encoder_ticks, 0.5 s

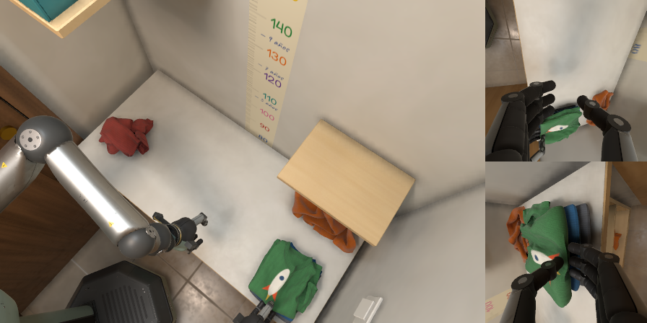R joints 79 43 -109 90 -18 -24 -86, 713 -173 70, 67 26 -70, -59 -38 -71, 7, tips 0 -13 144, 23 12 146, 0 12 146, -23 12 146. L joints 111 23 -114 105 -71 -8 19, 596 119 213, 38 9 -92, 80 46 37, 34, tips 0 27 145, 23 -25 146, 0 -25 146, -23 -26 146. Torso joints 746. Base. Camera 661 -57 1176, 14 32 -94, 93 -38 1
2947,2534,806,3069,1842,1776,1069,7,0,-13,144,23,12,146,0,12,146,-23,12,146,3312,2311,751,3238,1236,1955,2260,34,0,27,145,23,-25,146,0,-25,146,-23,-26,146,746,0,0,2048

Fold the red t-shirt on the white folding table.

2951,2532,810,3069,1834,1776,1073,26,0,-24,145,23,23,146,0,22,146,-23,22,146,3312,2311,751,3238,1236,1955,2260,35,0,27,145,23,-25,146,0,-26,146,-23,-26,146,746,0,0,2048
